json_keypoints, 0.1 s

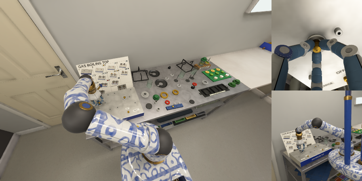R 486 295 957, 0 0 -100, -92 -40 0, 10, tips 0 -13 147, 12 7 147, -11 7 147. Base. Camera 13 128 1595, 61 -19 -77, -31 -95 0
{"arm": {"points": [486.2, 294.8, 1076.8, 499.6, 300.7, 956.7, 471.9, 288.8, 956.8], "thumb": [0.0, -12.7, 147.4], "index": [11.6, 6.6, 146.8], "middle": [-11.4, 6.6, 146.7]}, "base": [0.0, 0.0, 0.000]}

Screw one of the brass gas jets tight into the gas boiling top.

{"arm": {"points": [485.8, 294.2, 1077.0, 499.9, 300.4, 956.9, 470.6, 287.7, 957.0], "thumb": [0.0, -13.1, 147.0], "index": [12.6, 7.6, 145.8], "middle": [-12.4, 7.6, 145.7]}, "base": [0.2, 0.0, 0.000]}
